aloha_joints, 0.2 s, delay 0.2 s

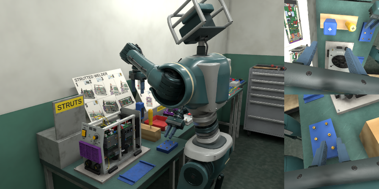R joints 41 68 -94 117 -75 20 -73, 275 -138 856, 6 76 -65, 100 -8 0, 23. L joints 112 -15 -117 55 -53 79 143, 485 -118 1112, 0 0 -100, -99 14 0, 66. Torso joints 489. Base. Camera -421 1026 1480, 59 -77 -26, -80 -60 -2
[1.963, -0.261, -2.034, 0.959, -0.928, 1.374, 2.493, 0.60, 0.718, 1.190, -1.638, 2.045, -1.306, 0.342, -1.265, 0.21, 0.489, 0.000, 0.000, 0.000]

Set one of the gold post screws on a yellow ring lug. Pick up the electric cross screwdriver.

[1.841, -0.373, -2.097, 0.802, -0.942, 1.332, 2.615, 0.60, 0.717, 1.189, -1.638, 2.045, -1.304, 0.342, -1.267, 0.21, 0.489, 0.000, 0.000, 0.000]
